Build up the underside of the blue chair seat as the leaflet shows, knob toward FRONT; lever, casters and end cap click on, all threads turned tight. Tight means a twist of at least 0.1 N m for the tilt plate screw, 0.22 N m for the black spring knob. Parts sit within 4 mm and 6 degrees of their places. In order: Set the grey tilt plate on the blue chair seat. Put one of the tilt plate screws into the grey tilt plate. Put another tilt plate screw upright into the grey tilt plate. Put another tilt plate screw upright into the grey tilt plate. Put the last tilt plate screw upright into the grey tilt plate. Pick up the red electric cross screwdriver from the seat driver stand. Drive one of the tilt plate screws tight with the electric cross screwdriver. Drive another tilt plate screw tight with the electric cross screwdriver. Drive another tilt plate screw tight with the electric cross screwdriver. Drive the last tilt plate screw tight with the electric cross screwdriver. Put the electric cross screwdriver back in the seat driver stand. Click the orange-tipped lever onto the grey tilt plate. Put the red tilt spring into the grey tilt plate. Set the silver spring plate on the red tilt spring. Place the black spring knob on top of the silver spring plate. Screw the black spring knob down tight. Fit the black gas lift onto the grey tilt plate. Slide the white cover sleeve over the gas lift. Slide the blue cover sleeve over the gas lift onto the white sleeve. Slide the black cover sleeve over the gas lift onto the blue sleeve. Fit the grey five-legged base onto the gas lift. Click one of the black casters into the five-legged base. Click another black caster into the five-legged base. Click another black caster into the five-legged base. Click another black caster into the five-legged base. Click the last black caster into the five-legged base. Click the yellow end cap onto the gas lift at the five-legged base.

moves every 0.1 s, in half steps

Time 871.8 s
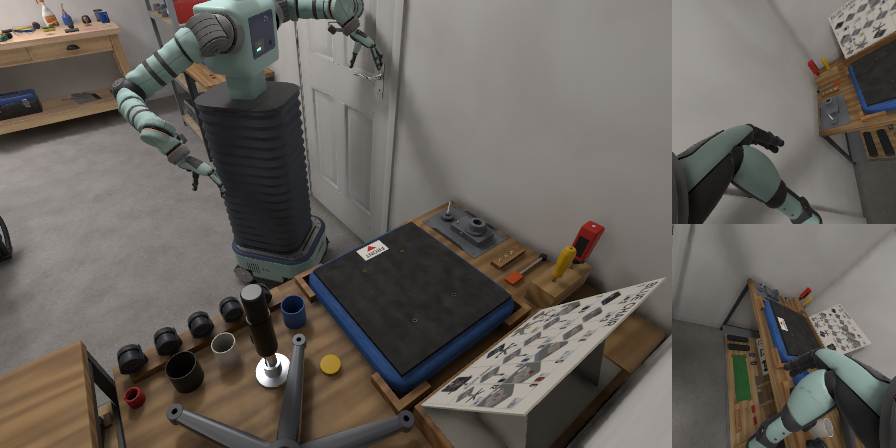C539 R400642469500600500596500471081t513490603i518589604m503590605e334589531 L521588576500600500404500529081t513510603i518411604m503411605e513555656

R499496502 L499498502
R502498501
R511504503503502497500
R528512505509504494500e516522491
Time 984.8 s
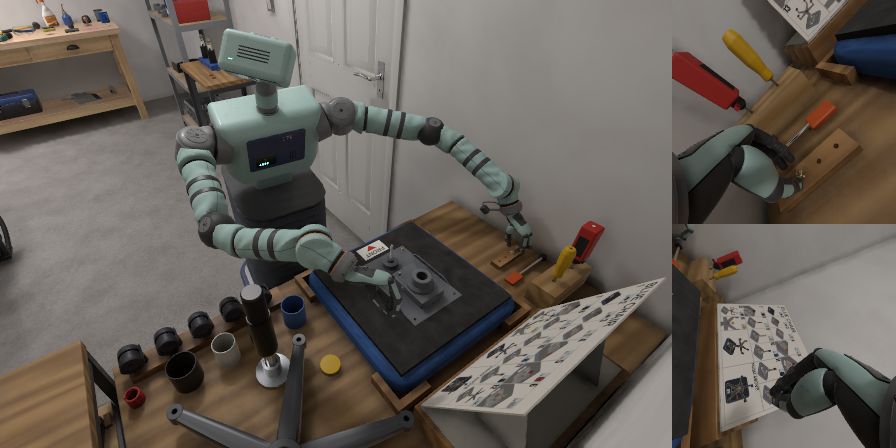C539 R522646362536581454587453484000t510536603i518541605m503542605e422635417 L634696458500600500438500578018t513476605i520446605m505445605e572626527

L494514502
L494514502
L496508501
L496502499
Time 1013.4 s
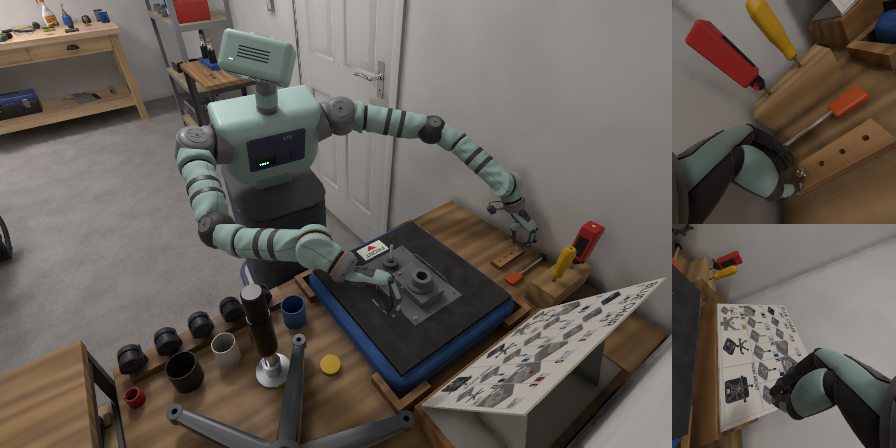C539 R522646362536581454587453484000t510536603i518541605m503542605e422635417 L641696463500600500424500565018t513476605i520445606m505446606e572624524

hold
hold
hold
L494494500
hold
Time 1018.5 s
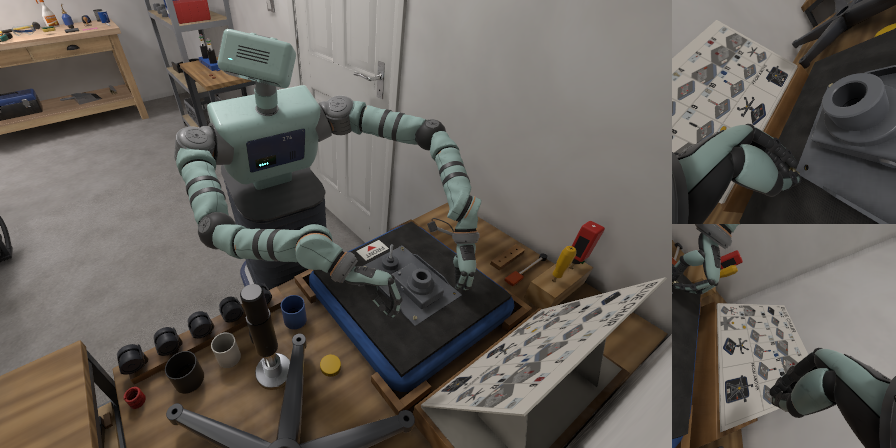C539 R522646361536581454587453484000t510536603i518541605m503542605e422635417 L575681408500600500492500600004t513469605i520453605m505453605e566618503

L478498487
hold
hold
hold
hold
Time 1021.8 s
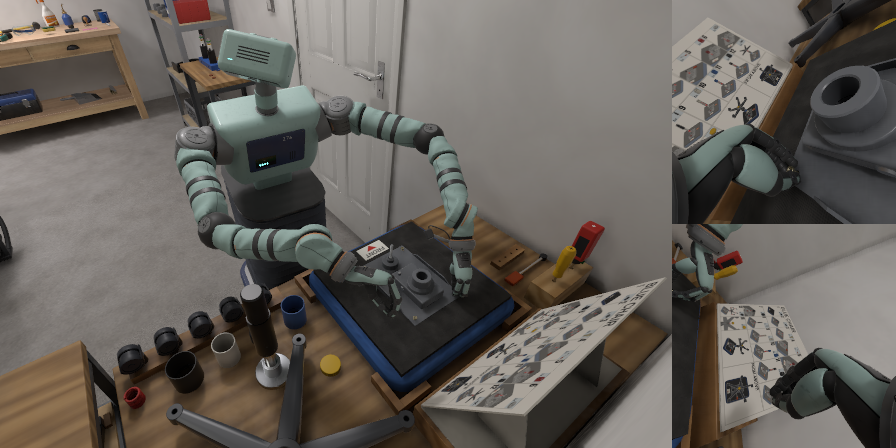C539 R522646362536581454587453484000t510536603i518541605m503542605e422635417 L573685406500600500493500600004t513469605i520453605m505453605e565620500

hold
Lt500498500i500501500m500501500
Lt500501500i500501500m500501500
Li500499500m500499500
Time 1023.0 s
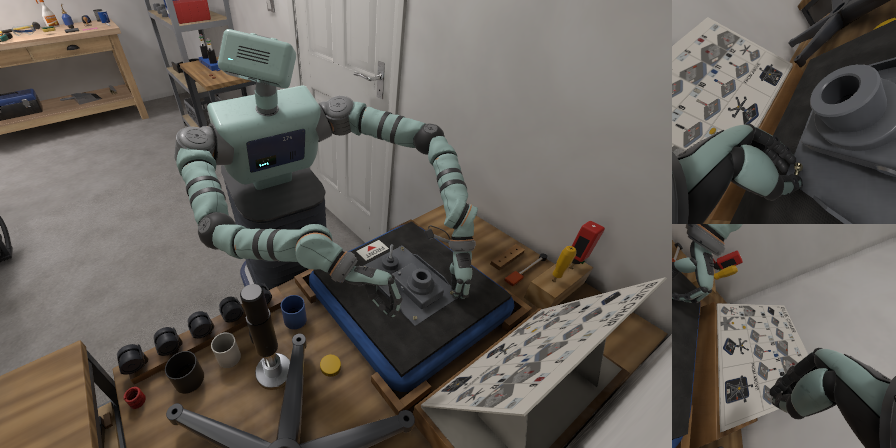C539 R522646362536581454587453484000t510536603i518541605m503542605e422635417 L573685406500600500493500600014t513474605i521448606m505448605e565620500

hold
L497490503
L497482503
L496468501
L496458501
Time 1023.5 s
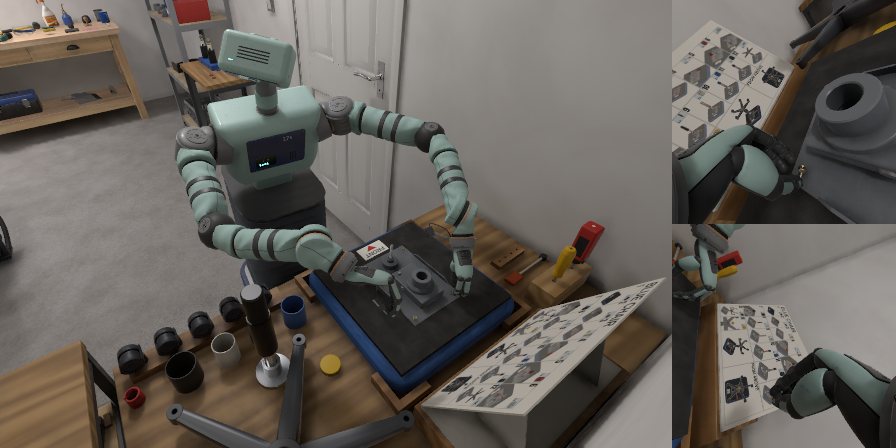C539 R522646362536581454587453484000t510536603i518541605m503542605e422635417 L573682406500600500493500600014t513474605i521448606m505447605e565618501

L497462503
L497472503
L499484502
hold
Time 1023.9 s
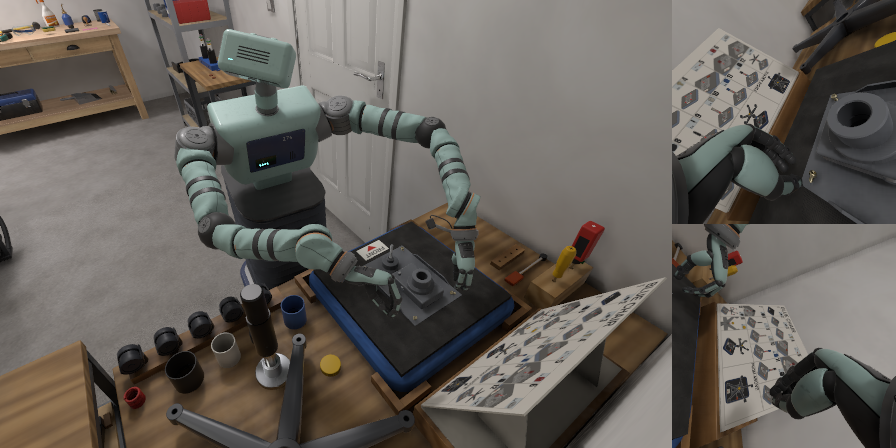C539 R522646362536581454587453484000t510536603i518541605m503542605e422635417 L573676406500600500493500600014t513474605i521448606m505447605e566615501

L496496501
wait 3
Lt500501500i500498500m500501500
Lt499508502i499489502m499506495
Lt499521502i498476502m499516480
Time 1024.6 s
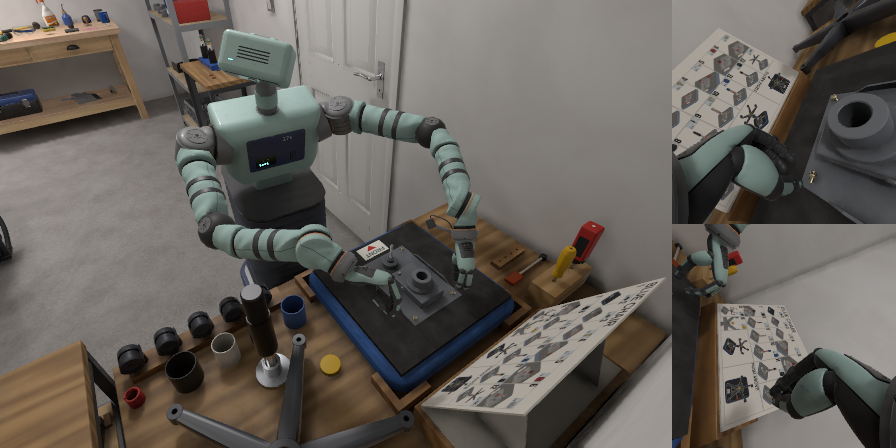C539 R522646362536581454587453484000t510536603i518541605m503542605e422635417 L573676406500600500493500600017t513476605i520444606m505450604e566615501

Lt500530499i496470499m500516466
Lt501528497i494476496m501507468
Li495486496m501501481
Li496494498m500500492
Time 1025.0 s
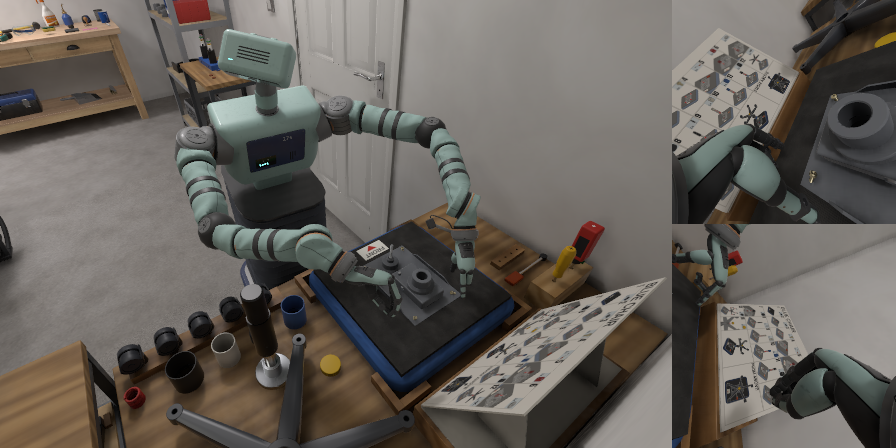C539 R522646362536581454587453484000t510536603i518541605m503542605e422635417 L573676406500600500493500600054t513505605i516414605m505464569e566615501

Lt500503499m500500496
Lm500499497
L497496503501502496500t500491501i500505501
L494496502502502491500t500485501i500511501
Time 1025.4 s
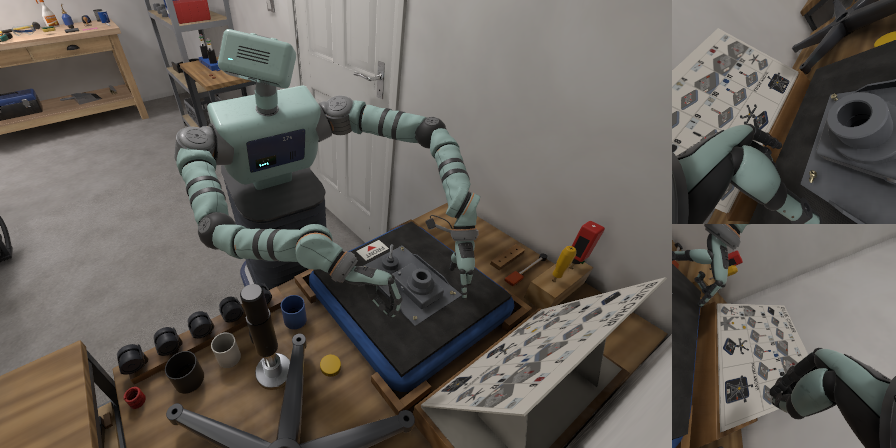C539 R522646362536581454587453484000t510536603i518541605m503542605e422635417 L573677406501600500493500600058t513508604i513413604m505463563e566615501

L492496500500502485500t500485501i500514501
L490496501501504479500t500488500i500513500
L488496501502504477500t500488500i500513500
L488496501500502475500t500487500i500513500
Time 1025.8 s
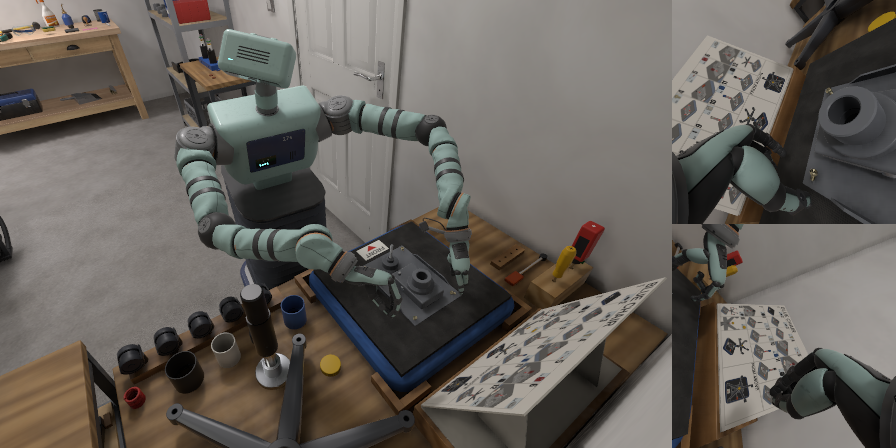C539 R522646362536581454587453484000t510536603i518541605m503542605e422635417 L573677406513599501495500600034t513492605i513428605m505463563e565613500

L490498501500504475500t500489500i500512500
L490498501501504475500t500491500i500511500e490490484
L490498501503502479500t500498500i500505500e490494484
L490500503502502483500t500497500i500504500
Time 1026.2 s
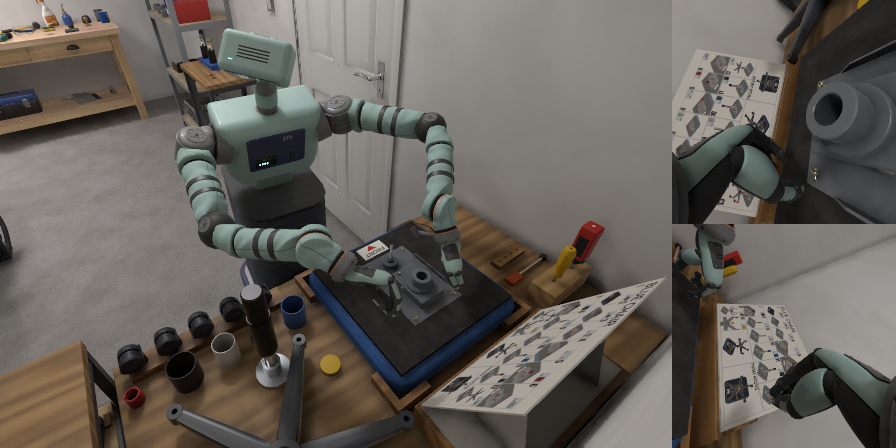C539 R522646362536581454587453484000t510536603i518541605m503542605e422635417 L571677406533594501498500600014t513480605i513443605m505463563e564611499

L495504503501502489500t500498499i500503499
L496504501t500493498i501507498m500500498
L496504501t500499500i500501500m500500499
L497504503t500496500i500503500
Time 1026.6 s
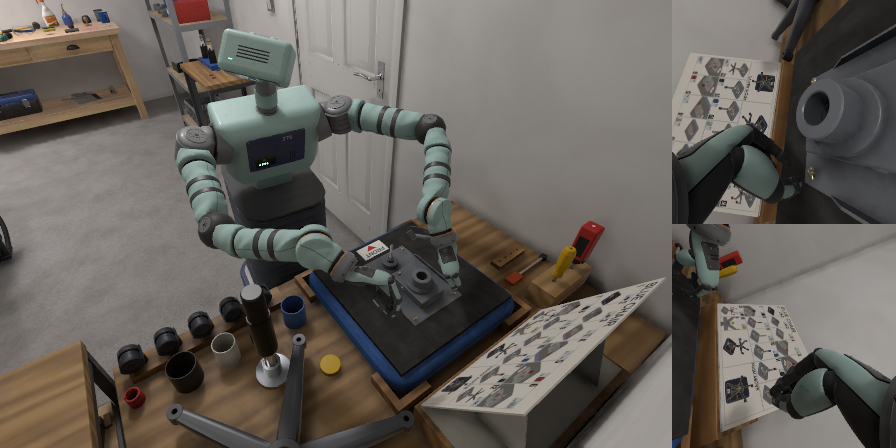C539 R522646362536581454587453484000t510536603i518541605m503542605e422635417 L571678406537593501499499600007t513475604i514448604m505463561e564612498

L497504503t500493498i500506498m500500498
L499506502t499501500i499498500m500500501
L499506502i499495501
L496504501
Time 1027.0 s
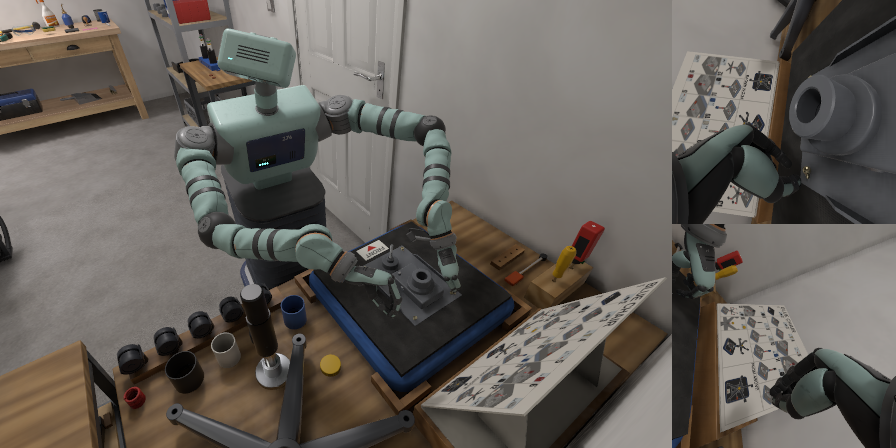C539 R522646362536581454587453484000t510536603i518541605m503542605e422635417 L571680406537593501499499600007t513474604i513447604m505463562e564613498

L496504501t500502501
L499504502
L499504502
L496504501
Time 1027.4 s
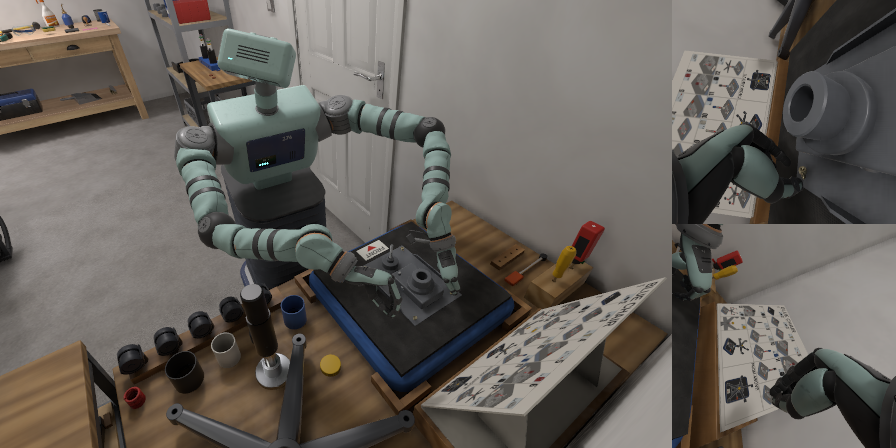C539 R522646362536581454587453484000t510536603i518541605m503542605e422635417 L571682406537593501499499600010t512477605i513445605m505463562e564614498

L496504501
L499502502
L499500502
hold
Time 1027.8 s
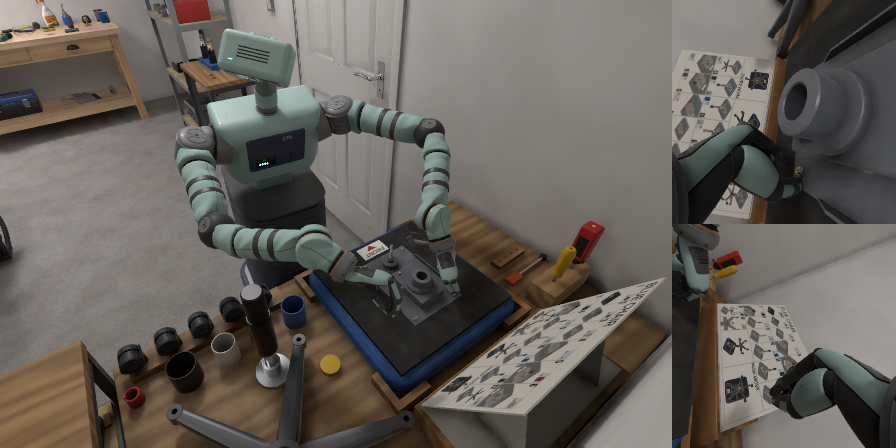C539 R522646362536581454587453484000t510536603i518541605m503542605e422635417 L571683406537593501499499600010t512476605i513445605m505463562e564615498

hold
hold
L496500501498500499500
L496504499
L498504501
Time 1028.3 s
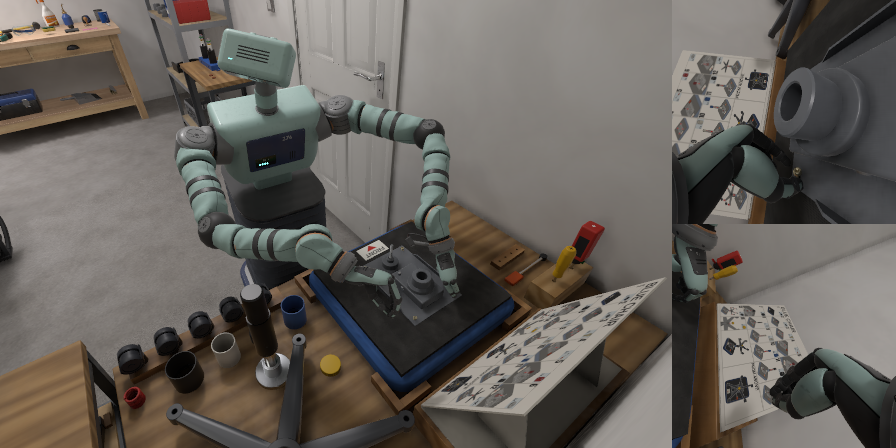C539 R522646362536581454587453484000t510536603i518541605m503542605e422635417 L570684406537593500499500600010t512476605i513445605m505463562e563615497

L498504501
hold
L499498502
hold
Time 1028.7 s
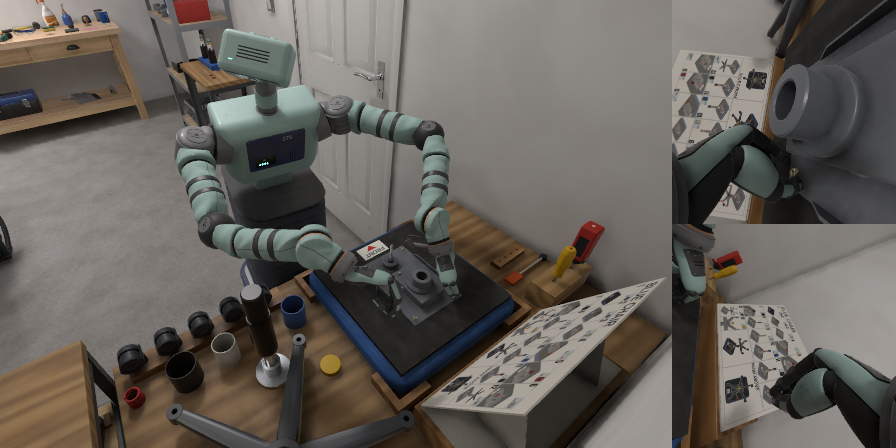C539 R522646362536581454587453484000t510536603i518541605m503542605e422635417 L571685406538593500499500600010t512476605i513445605m505463562e563616497

hold
hold
L496498501t500494500i500504501
hold
L497498503t501494500i501506500
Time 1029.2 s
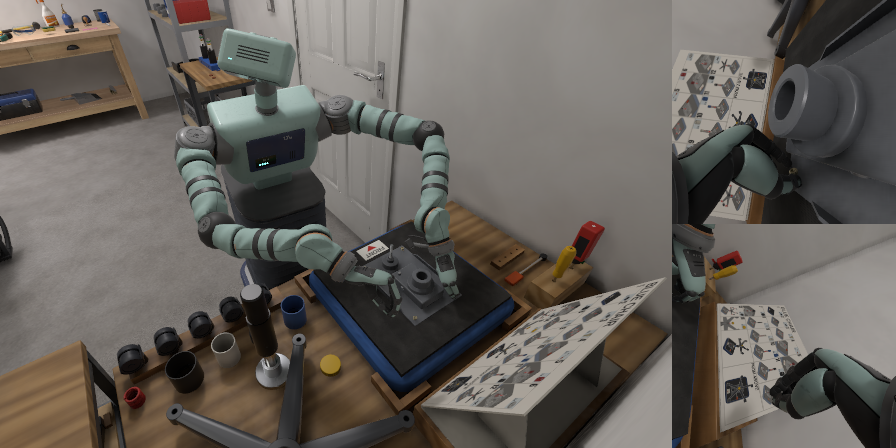C539 R522646362536581454587453484000t510536603i518541605m503542605e422635417 L570686405538593500499500600004t512472605i513448606m505463562e563616497

Lt500495500i501508500
Lt500495500i501508500
Lt500497499i501505498
Lt501496498i501505497m500500498
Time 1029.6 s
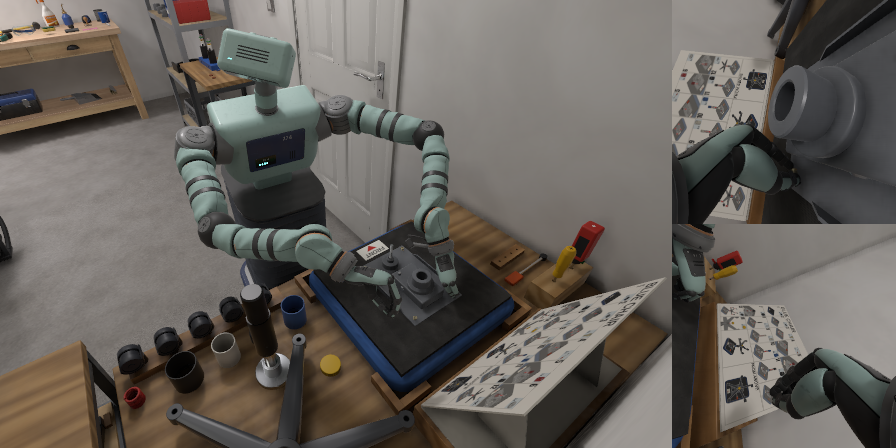C539 R522646362536581454587453484000t510536603i518541605m503542605e422635417 L570685405538593500499500600001t512470605i513451606m505463562e563616497

Lm500500497
L499498502501500502500
L501496504499500511500m500500498
L503494503497500519500
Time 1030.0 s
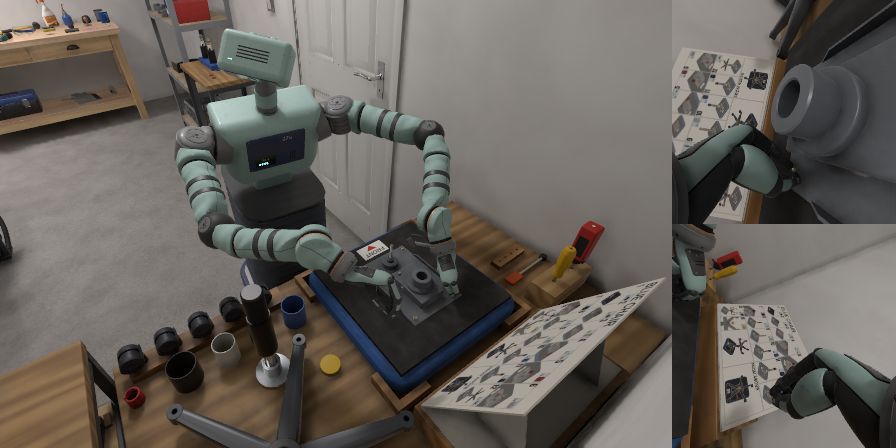C539 R522646362536581454587453484000t510536603i518541605m503542605e422635417 L571685406532595499499501600001t513470604i513451605m505463559e564616498

L505494503497500526500
L505494503497500526500
L505492503497500526500
L505492503497500526500
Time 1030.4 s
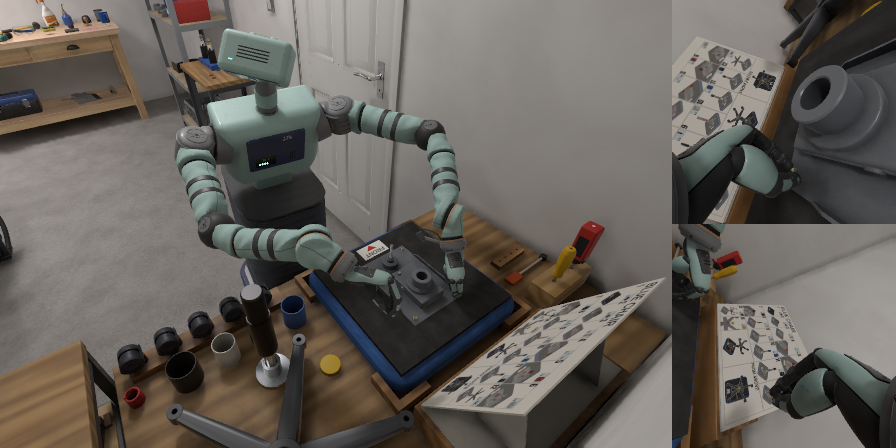C539 R522646362536581454587453484000t510536603i518541605m503542605e422635417 L571685406515599497498503600001t513470604i513451605m505463559e565617500

L503494503497500526500
L503496503497500526500
L503496503497500526500
L503496503497500526500
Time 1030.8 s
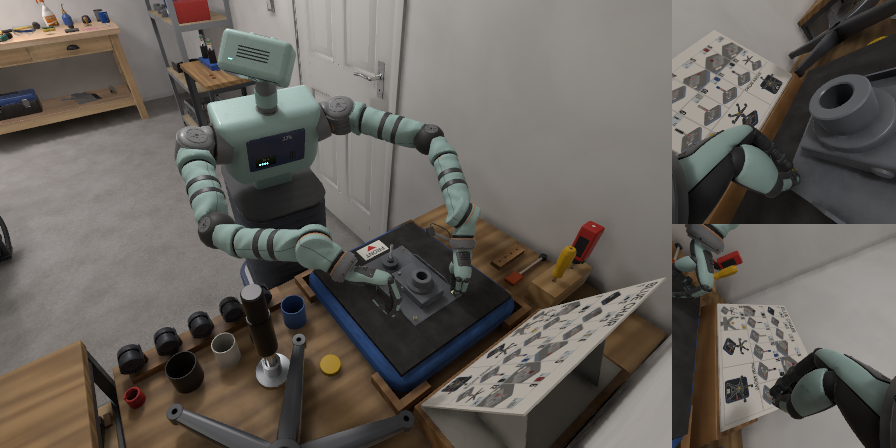C539 R522646362536581454587453484000t510536603i518541605m503542605e422635417 L572684406492600494498505600000t513469604i513452605m505463559e565621502

L505496503496500524500
L505498505497500526500m500500499
L503498505497500526500t499499500
L503498503499500525500
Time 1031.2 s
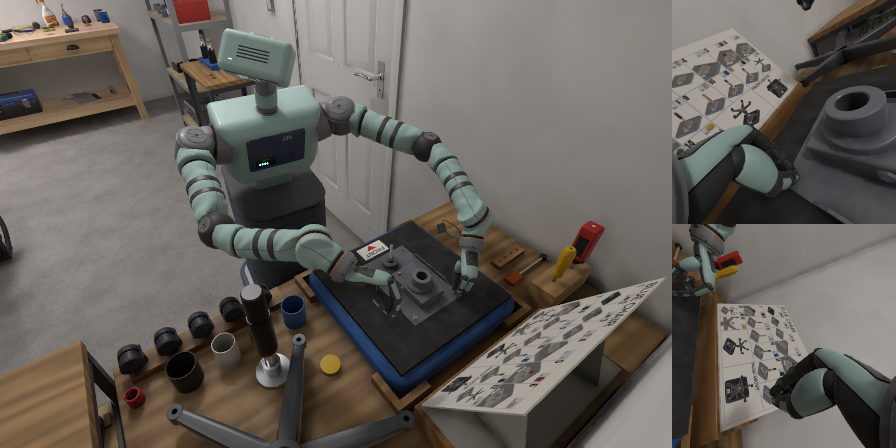C539 R522646362536581454587453484000t510536603i518541605m503542605e422635417 L573684406473596492496508600000t513468604i514453605m505463558e564627502

L503500503499500525500
L503500503496500524500t500499500
L503498503496500524500
L503500503498500523500
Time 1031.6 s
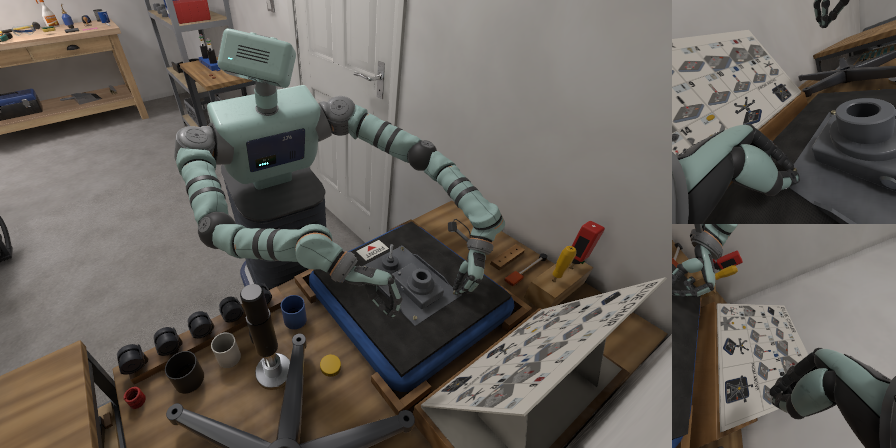C539 R522646362536581454587453484000t510536603i518541605m503542605e422635417 L574684406455589489495509599000t513468604i514453605m505463558e561633498

L499500504500500515500
hold
hold
L493498504
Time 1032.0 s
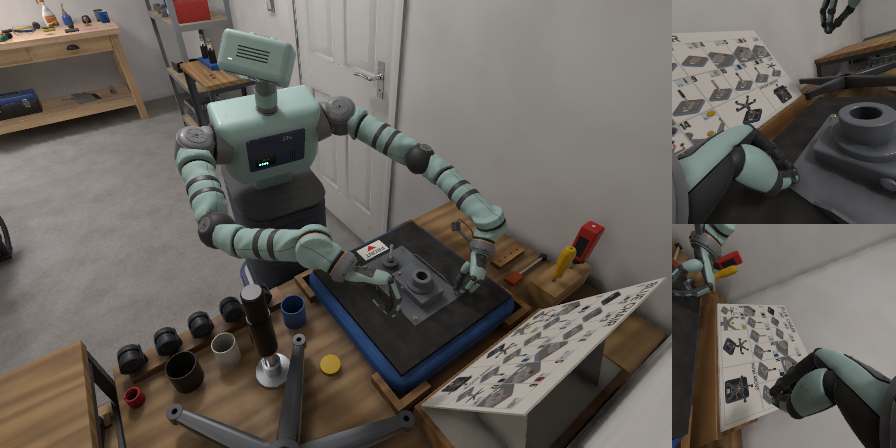C539 R522646362536581454587453484000t510536603i518541605m503542605e422635417 L574684406451586489494509599000t513468604i514453605m505463558e559634495

hold
L493498504e495510495
L493496504e495512497
L493496504e495506495
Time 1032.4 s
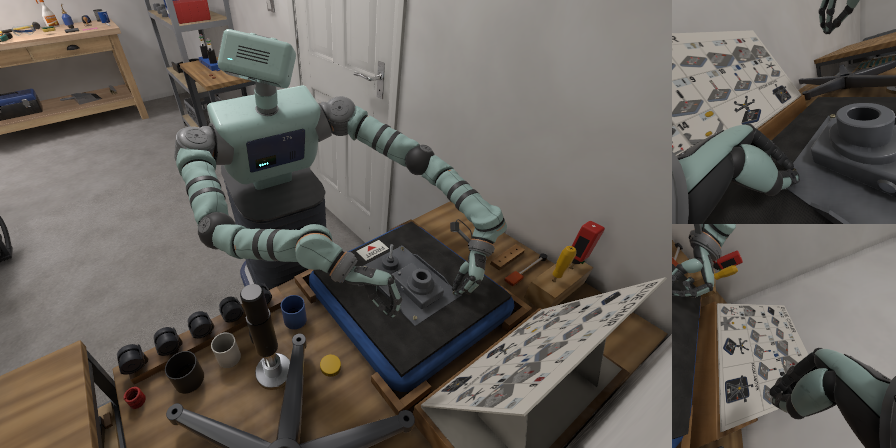C539 R522646362536581454587453484000t510536603i518541605m503542605e422635417 L574685406451586489494509599000t513468604i514453605m505463558e559635496

L491498505
L491496505
L491496505
L491498505
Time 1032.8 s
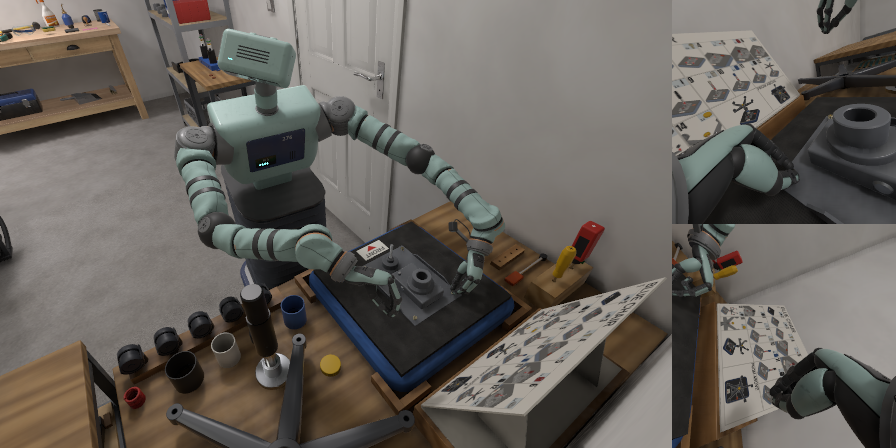C539 R522646362536581454587453484000t510536603i518541605m503542605e422635417 L573684406451587489494509599000t513468604i514453605m505463558e560635497

L493496506
L495496505
hold
hold
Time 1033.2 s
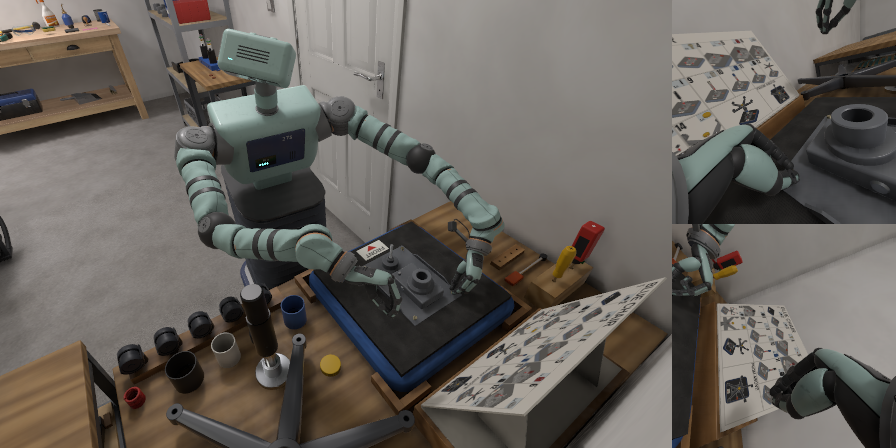C539 R522646362536581454587453484000t510536603i518541605m503542605e422635417 L572684407451587489494509599000t513467604i514453605m505463558e561635498

L495496503
hold
L497494503
L497492503
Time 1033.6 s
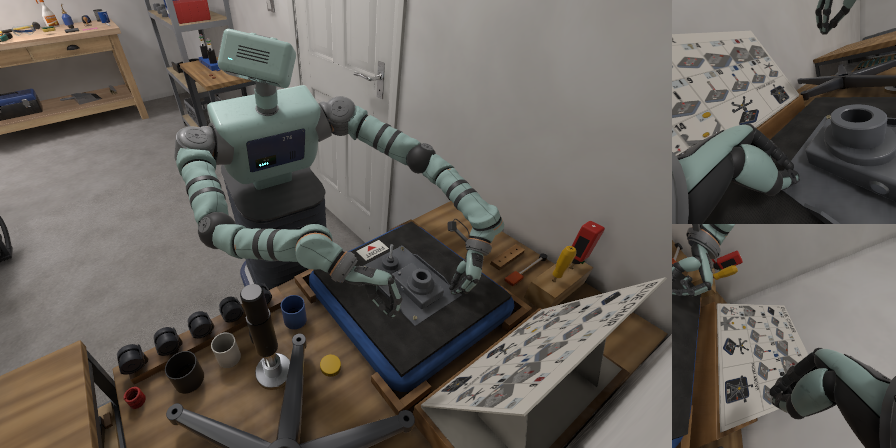C539 R522646362536581454587453484000t510536603i518541605m503542605e422635417 L572684407451587489494509599000t513467604i514453605m505463558e561635499

L494488502
L494486502
hold
L497494503
hold
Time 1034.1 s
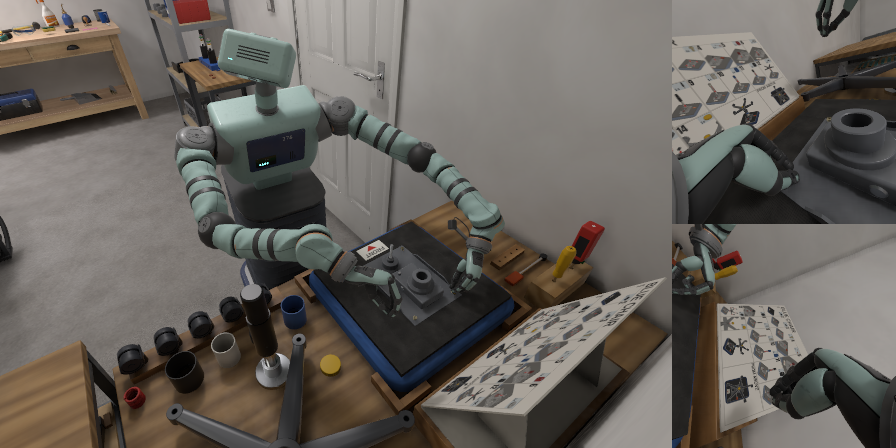C539 R522646362536581454587453484000t510536603i518541605m503542605e422635417 L572683407451587489494509599000t513468604i514453605m505463558e561635499

hold
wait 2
L495494503
hold
hold
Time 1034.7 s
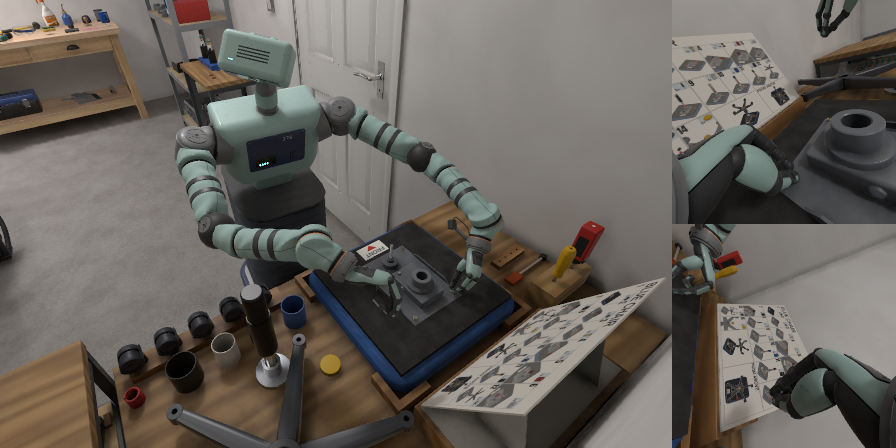C539 R522646362536581454587453484000t510536603i518541605m503542605e422635417 L572683407451587489494509599000t513468604i514453605m505463558e561635499

L496488501502496493500
L496484501505492486500i500501500
L496486501507488479500t500501500i500499500
L494492500509486473500t500502500i500498500
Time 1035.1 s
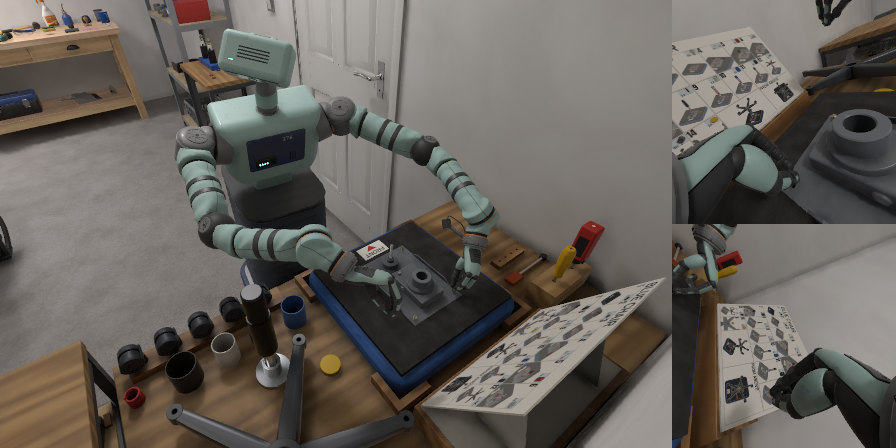C539 R522646362536581454587453484000t510536603i518541605m503542605e422635417 L572681406463592491488505599000t513468604i514453605m505463558e564631502

L492494500511484470500t500503500i500497500
L491494498511484470500t500506500i499495500m500500501
L491496498511484470500t500507500i499494500m500500502
L492496500511484470500
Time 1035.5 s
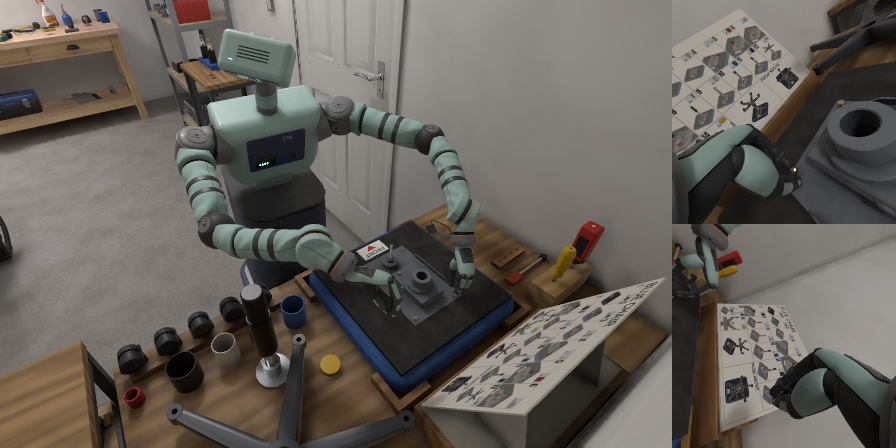C539 R522646362536581454587453484000t510536603i518541605m503542605e422635417 L571682406486599496477501597007t513474604i513448605m505463559e566622503

L492496500512484468500i500497501m500500502
L491496498512482468500i500498501m500500502
L491496496511482470500
L493496498511484470500
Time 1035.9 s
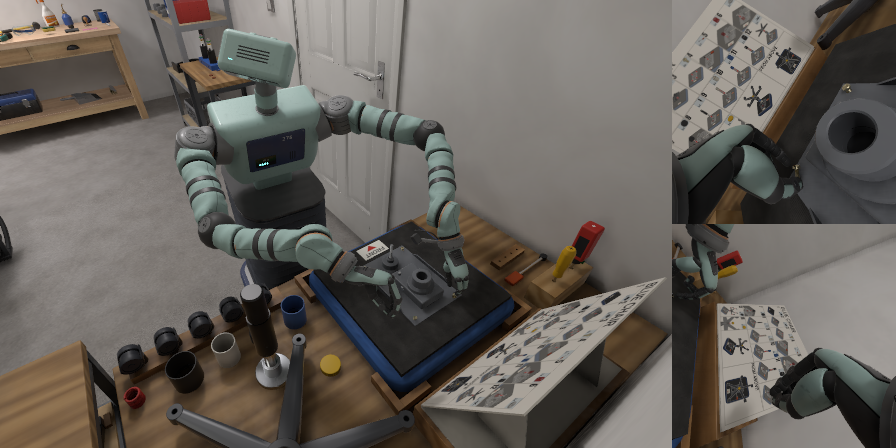C539 R522646362536581454587453484000t510536603i518541605m503542605e422635417 L571682405509599504464500593010t513476604i513445606m505463561e564616498

L494496500508488477500m500500501
L496496499504492484500
L496496501502496491500
L497496503501498498500
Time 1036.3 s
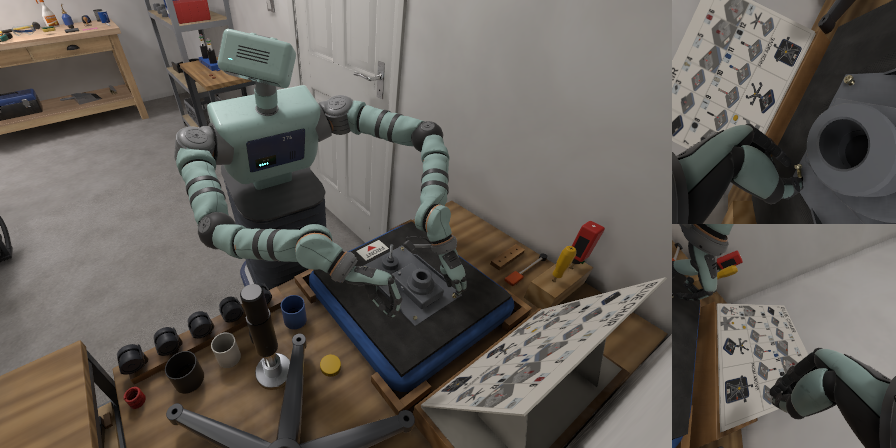C539 R522646362536581454587453484000t510536603i518541605m503542605e422635417 L571682405519598508459501591010t513476604i513445606m505463562e562615494

L499496502
hold
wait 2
L499498502
L501498502
